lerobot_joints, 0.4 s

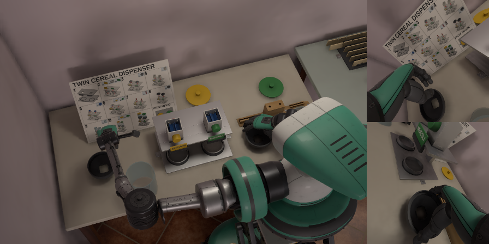R joints 24 40 -53 116 32 -58 14, 385 -38 810, -1 1 -100, 70 71 0, 96, tips 15 -23 118, 22 113 121, 4 112 123, -12 110 120, -28 107 100. L joints 15 93 -29 86 99 -39 -9, 457 558 932, -6 1 -100, -100 1 6, 12, tips 15 -34 124, 23 -60 126, 6 -60 125, -10 -40 66, -21 -39 59. Torso joints 301. Base. Camera -394 487 2464, 49 -12 -86, -28 -96 -2
{"right_j1.pos": 24.3, "right_j2.pos": 39.7, "right_j3.pos": -53.4, "right_j4.pos": 116.1, "right_j5.pos": 32.2, "right_j6.pos": -58.1, "right_j7.pos": 13.7, "right_grip.pos": 100, "right_thumb_x.pos": 15.2, "right_thumb_y.pos": -22.8, "right_thumb_z.pos": 117.9, "right_index_x.pos": 21.6, "right_index_y.pos": 112.8, "right_index_z.pos": 121.2, "right_middle_x.pos": 4.0, "right_middle_y.pos": 111.7, "right_middle_z.pos": 123.1, "right_ring_x.pos": -12.5, "right_ring_y.pos": 109.6, "right_ring_z.pos": 120.1, "right_little_x.pos": -28.3, "right_little_y.pos": 106.8, "right_little_z.pos": 100.5, "left_j1.pos": 14.6, "left_j2.pos": 93.3, "left_j3.pos": -28.7, "left_j4.pos": 86.4, "left_j5.pos": 99.2, "left_j6.pos": -38.7, "left_j7.pos": -9.1, "left_grip.pos": 12, "left_thumb_x.pos": 15.4, "left_thumb_y.pos": -33.7, "left_thumb_z.pos": 124.2, "left_index_x.pos": 23.4, "left_index_y.pos": -60.5, "left_index_z.pos": 125.6, "left_middle_x.pos": 6.1, "left_middle_y.pos": -60.3, "left_middle_z.pos": 125.3, "left_ring_x.pos": -9.6, "left_ring_y.pos": -40.3, "left_ring_z.pos": 65.8, "left_little_x.pos": -21.0, "left_little_y.pos": -39.1, "left_little_z.pos": 59.4, "t1.pos": 301.5, "forward.pos": 0.0, "left.pos": 0.0, "turn_left.pos": 0.0}

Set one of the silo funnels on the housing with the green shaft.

{"right_j1.pos": 24.2, "right_j2.pos": 39.8, "right_j3.pos": -53.4, "right_j4.pos": 116.1, "right_j5.pos": 32.2, "right_j6.pos": -58.1, "right_j7.pos": 13.7, "right_grip.pos": 100, "right_thumb_x.pos": 15.2, "right_thumb_y.pos": -6.9, "right_thumb_z.pos": 121.9, "right_index_x.pos": 20.6, "right_index_y.pos": 105.5, "right_index_z.pos": 122.0, "right_middle_x.pos": 4.0, "right_middle_y.pos": 109.4, "right_middle_z.pos": 121.0, "right_ring_x.pos": -12.5, "right_ring_y.pos": 110.3, "right_ring_z.pos": 120.1, "right_little_x.pos": -28.2, "right_little_y.pos": 108.0, "right_little_z.pos": 100.4, "left_j1.pos": 14.6, "left_j2.pos": 93.3, "left_j3.pos": -28.7, "left_j4.pos": 86.4, "left_j5.pos": 99.2, "left_j6.pos": -38.7, "left_j7.pos": -9.2, "left_grip.pos": 12, "left_thumb_x.pos": 15.4, "left_thumb_y.pos": -33.3, "left_thumb_z.pos": 124.2, "left_index_x.pos": 23.4, "left_index_y.pos": -60.4, "left_index_z.pos": 125.6, "left_middle_x.pos": 6.3, "left_middle_y.pos": -60.2, "left_middle_z.pos": 124.8, "left_ring_x.pos": -9.7, "left_ring_y.pos": -40.3, "left_ring_z.pos": 65.4, "left_little_x.pos": -21.6, "left_little_y.pos": -39.1, "left_little_z.pos": 58.9, "t1.pos": 301.4, "forward.pos": 0.0, "left.pos": 0.0, "turn_left.pos": 0.0}
